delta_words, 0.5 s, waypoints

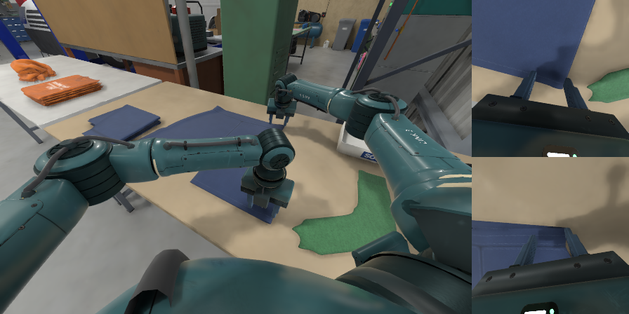R 195 400 664, 9 93 36, 97 0 -24, 55. L 72 404 230, 1 100 0, 90 -1 -43, 55. Base. Head -20 43. Camera 431, 0 68 73, 100 0 0

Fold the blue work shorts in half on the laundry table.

R down 15 cw 1 L down 14 tipaway 0 B500500500 E501500
